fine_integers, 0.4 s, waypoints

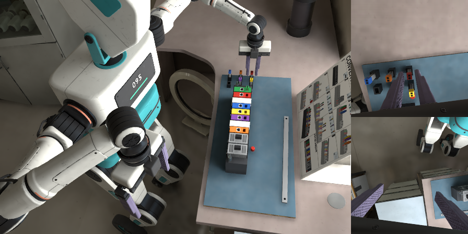R 360 -275 412, 0 0 -100, 0 100 0, 128. L 342 537 66, 0 0 -100, 94 33 0, 27. Base. Camera 658 -513 1138, -38 50 -78, 87 48 -11
36008,-27498,41244,3,31413,4,12800,34153,53720,6574,-18112,-25638,30,2694,0,0,0

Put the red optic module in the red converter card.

36029,-27502,41221,4,31414,5,12800,34180,53708,6590,-18109,-25638,31,0,0,3,1
